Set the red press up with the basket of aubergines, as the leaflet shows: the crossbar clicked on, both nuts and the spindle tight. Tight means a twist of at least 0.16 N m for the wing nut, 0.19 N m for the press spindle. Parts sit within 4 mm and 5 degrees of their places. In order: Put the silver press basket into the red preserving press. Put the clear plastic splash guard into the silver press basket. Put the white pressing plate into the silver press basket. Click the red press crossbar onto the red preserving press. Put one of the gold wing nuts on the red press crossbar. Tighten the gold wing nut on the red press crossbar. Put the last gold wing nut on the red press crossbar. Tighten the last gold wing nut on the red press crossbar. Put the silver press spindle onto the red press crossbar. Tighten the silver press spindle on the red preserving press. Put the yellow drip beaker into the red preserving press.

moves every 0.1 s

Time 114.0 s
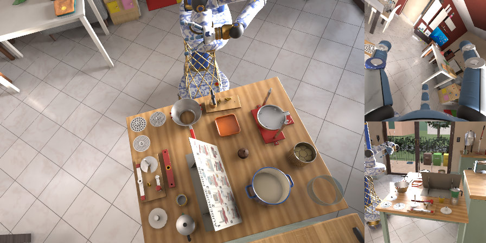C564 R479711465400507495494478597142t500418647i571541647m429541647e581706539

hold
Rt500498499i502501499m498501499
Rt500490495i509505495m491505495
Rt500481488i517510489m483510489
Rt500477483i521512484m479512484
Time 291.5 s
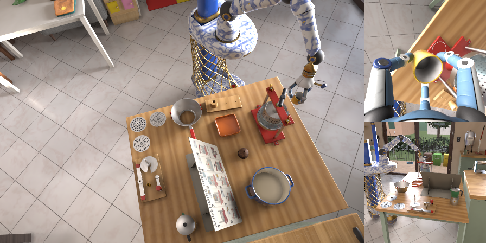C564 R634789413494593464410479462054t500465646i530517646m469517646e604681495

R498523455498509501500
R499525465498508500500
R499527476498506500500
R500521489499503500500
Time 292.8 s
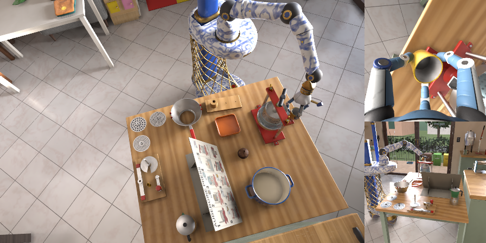C564 R631803398489592462407477472054t500465646i530517646m469517646e607700483

R478500495
R479501495
R483502495499500500500
R490504498
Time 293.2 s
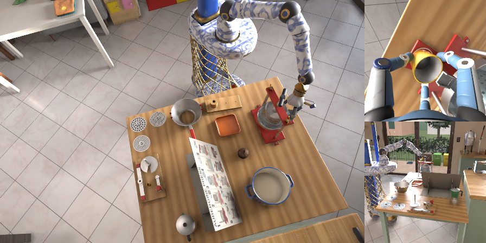C564 R622803396490592461406478473054t500465646i530517646m469517646e604697481

R495505500
hold
R499502500t499510498i491493498
hold
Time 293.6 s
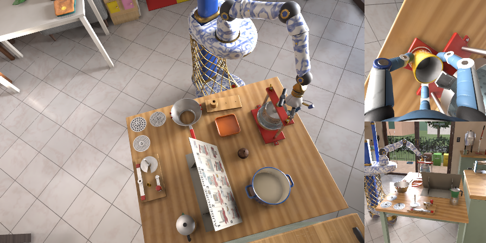C564 R620805396490591461406478473054t500465646i530518646m469517646e604697480

hold
R500501500t499507499i493495498m510493497
R500500501t500503499i497499499m503497499
R500499501t500500499i500501500m499500500
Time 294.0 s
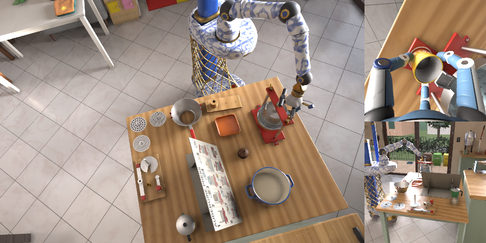C564 R620804396490591461406478473055t500465646i531517646m469517646e604697480

Rt500499500i501501500m499501500
R500500500t500498500i502501500m499501500
Rt500498500i502501500m498501500
Rt500494500i505503500m495503500
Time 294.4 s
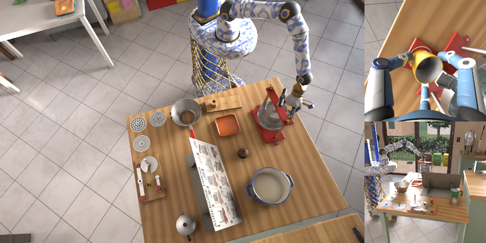C564 R620804396490591461406478473059t500463646i532519646m467519646e604697480

Rt500490500i509505500m492505500
hold
R500498500
R501492500
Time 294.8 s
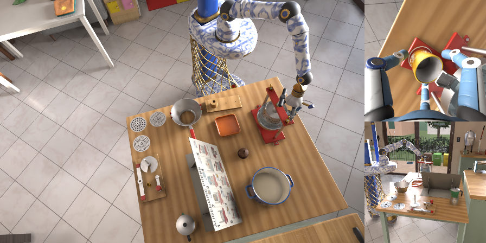C564 R620804396490591461406478473078t500453646i541523646m460523646e604697481

R501484500
R503478501
R506475502
R513472504
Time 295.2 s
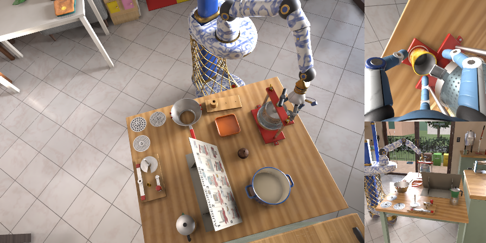C564 R622796396490591461406478473079t500452646i541524646m459523646e603692483

R521468505
R528467506
R533469507
R532473507
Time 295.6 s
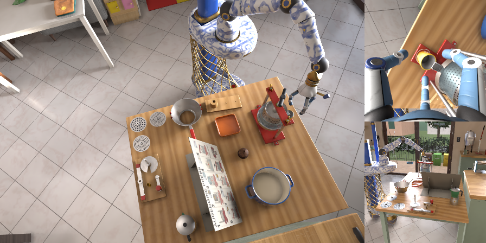C564 R633782399490591461406478472079t500452646i541524646m459523646e605689488

R527477507
R519483505
R512489503
R505495501
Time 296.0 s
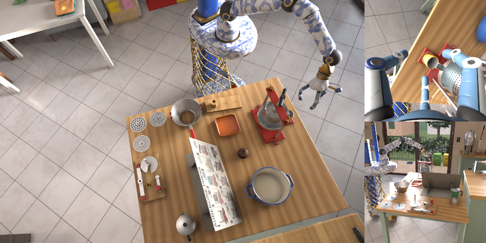C564 R642775401490592461406478472079t500452646i541524646m459523646e606689490

hold
R500500500
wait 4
R500500499
hold
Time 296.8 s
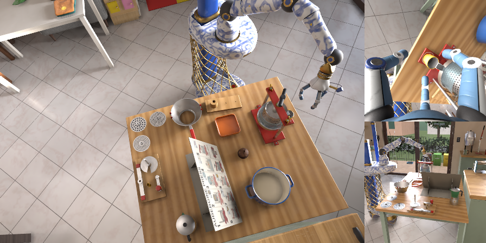C564 R642774401490592461406478472079t500452646i541524646m459523646e606689490

hold
hold
hold
hold
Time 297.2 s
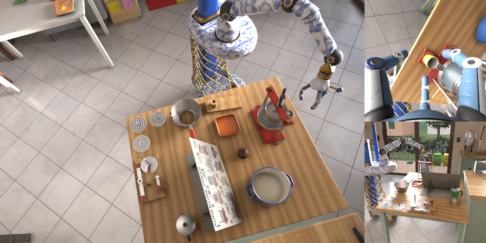C564 R642774401490592461406478472079t500452646i541524646m459523646e606689489

hold
hold
hold
hold
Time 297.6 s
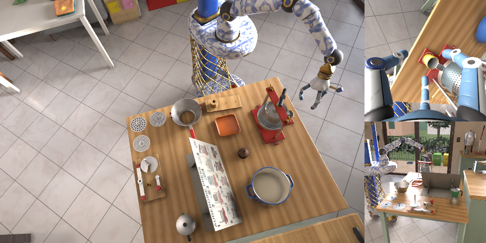C564 R642774401490592461406478472079t500452646i541524646m459523646e606689489

done
